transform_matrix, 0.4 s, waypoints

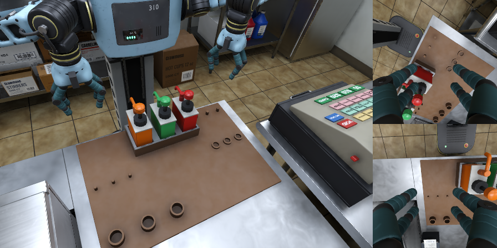R 363 -261 259, 0 0 -100, 3 100 0, 59, tips 18 -38 131, 19 38 131, -19 37 131, -19 -38 131. L 367 188 261, 1 -3 -100, 87 50 -1, 59, tips 19 38 131, 19 -38 131, -19 -37 131, -19 37 131. Base. Camera 862 -257 703, -55 36 -75, 46 88 9
right matrix: -0.999 0.033 -0.002 0.363 0.033 0.999 0.002 -0.261 0.002 0.002 -1.000 0.259; gripper: 0.059; thumb: 0.018 -0.038 0.131; index: 0.019 0.038 0.131; middle: -0.019 0.037 0.131; ring: -0.019 -0.038 0.131
left matrix: -0.497 0.868 0.005 0.367 0.867 0.497 -0.029 0.188 -0.028 -0.010 -1.000 0.261; gripper: 0.059; thumb: 0.019 0.038 0.131; index: 0.019 -0.038 0.131; middle: -0.019 -0.037 0.131; ring: -0.019 0.037 0.131
base: 0.000 0.000 0.000

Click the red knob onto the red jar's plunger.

right matrix: -0.999 0.034 -0.002 0.363 0.034 0.999 0.002 -0.262 0.002 0.002 -1.000 0.259; gripper: 0.060
left matrix: -0.497 0.868 -0.003 0.366 0.868 0.497 -0.010 0.198 -0.007 -0.008 -1.000 0.259; gripper: 0.060; middle: -0.019 -0.038 0.131; ring: -0.019 0.038 0.131
base: 0.000 0.001 0.000
